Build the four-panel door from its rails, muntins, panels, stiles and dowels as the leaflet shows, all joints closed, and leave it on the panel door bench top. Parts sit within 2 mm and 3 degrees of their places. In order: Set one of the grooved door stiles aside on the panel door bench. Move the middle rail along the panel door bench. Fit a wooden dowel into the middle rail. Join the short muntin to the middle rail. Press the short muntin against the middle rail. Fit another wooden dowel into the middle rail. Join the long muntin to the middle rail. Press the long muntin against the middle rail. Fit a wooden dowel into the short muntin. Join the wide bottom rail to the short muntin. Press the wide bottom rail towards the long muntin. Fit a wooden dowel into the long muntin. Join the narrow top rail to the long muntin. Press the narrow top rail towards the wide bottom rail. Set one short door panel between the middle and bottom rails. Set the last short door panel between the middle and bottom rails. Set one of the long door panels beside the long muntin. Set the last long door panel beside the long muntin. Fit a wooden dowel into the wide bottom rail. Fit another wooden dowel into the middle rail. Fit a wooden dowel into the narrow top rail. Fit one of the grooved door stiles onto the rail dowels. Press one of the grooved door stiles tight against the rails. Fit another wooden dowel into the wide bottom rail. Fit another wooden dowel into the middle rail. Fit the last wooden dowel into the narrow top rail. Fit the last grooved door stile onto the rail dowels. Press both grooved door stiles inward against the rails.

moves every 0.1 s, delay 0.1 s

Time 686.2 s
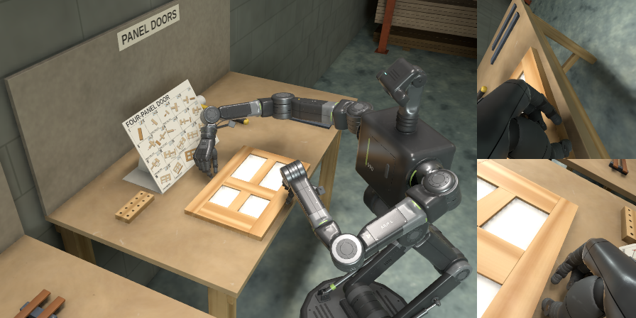C534 R479766616524597489457500410012t515528624i516566625m506543573r490540565l479539559e549721668 L551766579476596512456500410013t515473624i515434625m506456574r490460566l479461559e583743488

R509464496501502501500t500495500i499504500e505484510 L507469484501495499500t500505500i500495500
R518461493502504502500t500490500i500509500 L506470476501491499500t500510500i500490500
R527460489502505502500t500485500i500515500 L506472466501487498500t500515500i500485500
R533459487502505502500t500483500i500517500 L507474459501483498500t500517500i500483500
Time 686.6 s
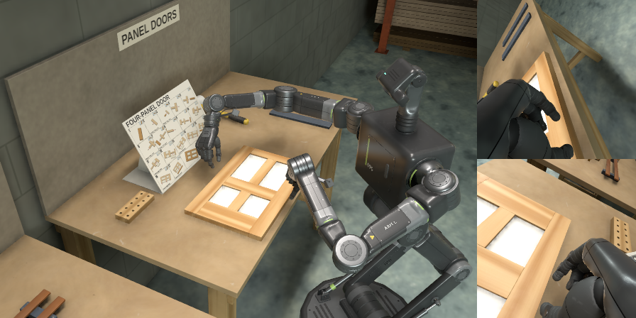C534 R484750614521597490453501412026t515518624i515576625m506543574r490540566l479539559e552713675 L554753570476597510467502406028t515483625i515423626m506456574r490460566l479461559e585738480

R535460486502506503500t500482500i500518500 L506475455502482497500t500518500i500483500
R535461486502506503500t500482500i500518500 L506475455502482497500t500518500i500483500
R530467488502505502500t500483499i500517498 L506475455501482497500t500517499i500484499
R524473490501504501500t500486498i500512498 L506475455501481497500t500512498i500488498
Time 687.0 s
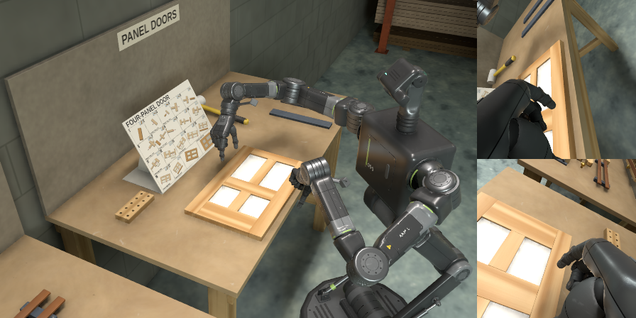C534 R497736610516598491447501415057t515498625i515597626m506543574r490540566l479539559e558710681 L556744554477597507490505401058t515503625i515403626m506456574r490460566l479461559e591736468

R515483494501503501500 L506476456501481497500e525484468
L505476457501482497500e526483470
L505479463501485498500
L504483470501488498500
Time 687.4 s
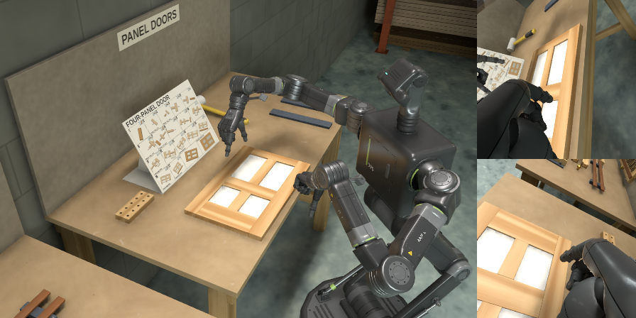C534 R501731608515599492444502417072t515488623i515606624m506543574r490540566l479539559e560707683 L559734536480598503516507401072t515512623i515394624m506456574r490460566l479461559e602730455

L503490481500493499500
L502495492500497500500
hold
hold
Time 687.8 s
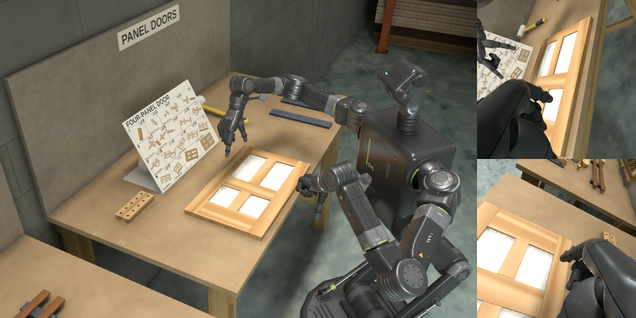C534 R501731608515598492444502417072t515488623i515606624m506543574r490540566l479539559e560707683 L560731530480598502525507403072t515512623i515394623m506456574r490460566l479461559e607727450

hold
L501499499
R502498499
R502497498
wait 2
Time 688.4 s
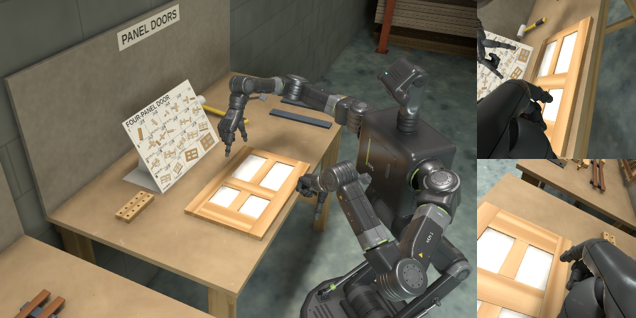C534 R501731608515598492444502417072t515488623i515606624m506543574r490540566l479539559e560707683 L559731529480598502525507403072t515512623i515394623m506456574r490460566l479461559e607727450

hold
hold
hold
hold
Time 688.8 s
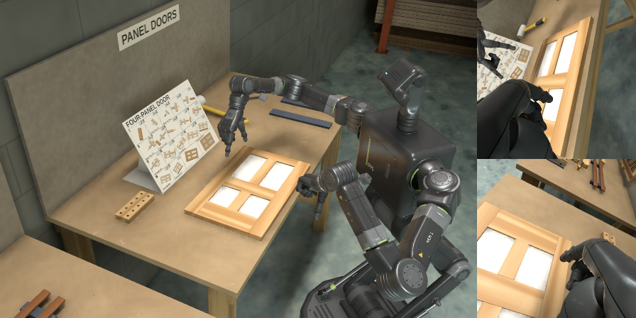C534 R501731608515598492444502417072t515488623i515606624m506543574r490540566l479539559e560707683 L559731529480598502525507403072t515512623i515394623m506456574r490460566l479461559e607727450

hold
hold
hold
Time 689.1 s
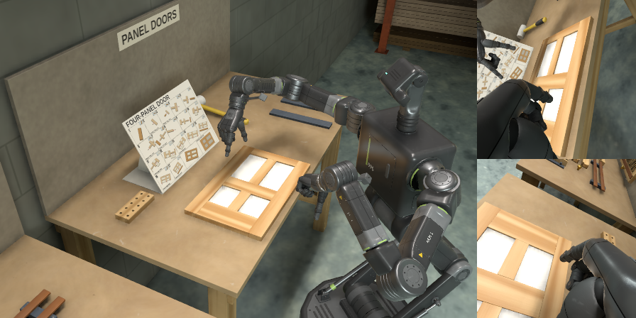C534 R501731608515598492444502417072t515488623i515606624m506543574r490540566l479539559e560707683 L559731529480598502525507403072t515512623i515394623m506456574r490460566l479461559e607727450

hold
hold
hold
hold
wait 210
done
